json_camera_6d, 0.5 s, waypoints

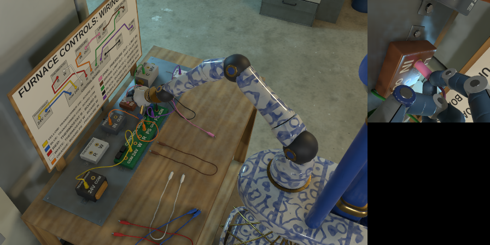R -244 -105 1601, -68 4 73, -52 -73 -44, 15, tips 0 28 102, 6 6 143, -7 6 144. Base. Camera 2071, 1 -63 -77
{"arm": {"position": [-0.244, -0.105, 1.601], "rotation": [-0.513, 0.684, -0.518, -0.522, -0.728, -0.444], "gripper": 0.015, "thumb": [0.000, 0.028, 0.102], "index": [0.006, 0.006, 0.143], "middle": [-0.007, 0.006, 0.144]}, "base": [0.000, 0.000, 0.000]}

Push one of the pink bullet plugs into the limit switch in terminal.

{"arm": {"position": [-0.248, -0.111, 1.597], "rotation": [-0.510, 0.685, -0.521, -0.531, -0.727, -0.435], "gripper": 0.013, "thumb": [0.000, 0.028, 0.103], "index": [-0.007, -0.003, 0.134], "middle": [0.007, -0.003, 0.134]}, "base": [0.000, 0.000, 0.000]}
